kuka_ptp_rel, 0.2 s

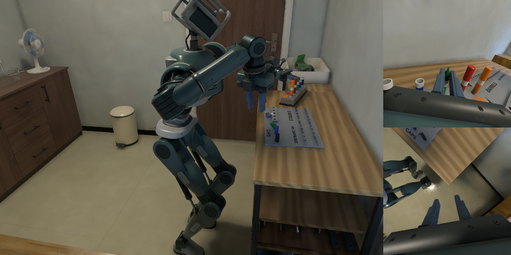R joints 119 75 -86 110 -66 108 -24, 369 -335 1112, 8 15 -99, 91 -42 1, 36. L joints 85 81 -129 52 37 68 -124, 484 598 927, 86 -50 -10, -50 -86 0, 12. Torso joints 350. Base. Camera 488 -1220 1486, -33 83 -45, 93 35 -5

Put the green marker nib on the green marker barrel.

L: PTP_REL {A1 -0.31, A2 -0.15, A3 0.01, A4 -0.16, A5 0.29, A6 0.13, A7 -0.16}
L: GRIP(0.2)
